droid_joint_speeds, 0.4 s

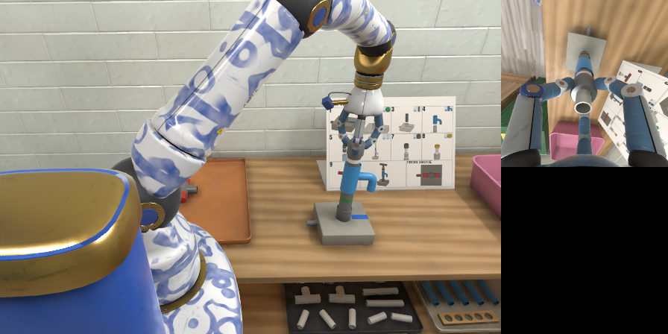R joints 70 40 28 78 -19 67 -19, 384 -427 1030, -1 1 -100, 93 -35 -1, 34, tips 0 -26 145, 21 13 145, -21 12 145. Torso joints 581. Base. Camera -340 -145 1442, 84 -3 -54, -4 -100 -1

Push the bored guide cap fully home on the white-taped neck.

[0.08, -0.04, 0.11, 0.05, -0.05, 0.00, -0.04, 0.87, 0.000, 0.000, 0.000, 0.000, 0.000, 0.000, 0.000, 0.000, 0.000, 0.001, 0.000, 0.000, 0.000]
